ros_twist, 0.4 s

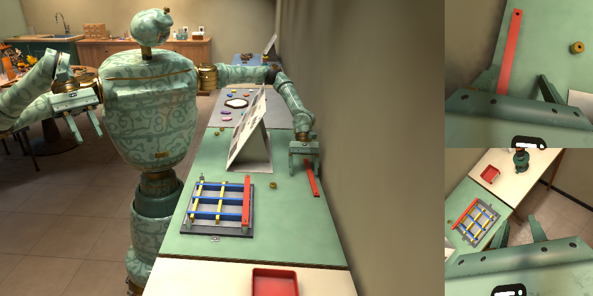R 504 -252 334, 61 20 -76, 31 -95 0, 40. L 481 486 16, 50 -29 -81, -50 -86 0, 86. Base. Camera 1297 -232 652, -82 36 -45, 42 91 -2

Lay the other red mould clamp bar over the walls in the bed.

right_twist: {linear: {x: 0.000, y: 0.000, z: 0.000}, angular: {x: 0.00, y: 0.00, z: 0.00}}
right_gripper: {position: 0.040}
left_twist: {linear: {x: 0.001, y: 0.002, z: -0.002}, angular: {x: 0.00, y: 0.00, z: 0.00}}
left_gripper: {position: 0.046}
cmd_vel: {linear: {x: 0.000, y: 0.000}, angular: {z: 0.000}}
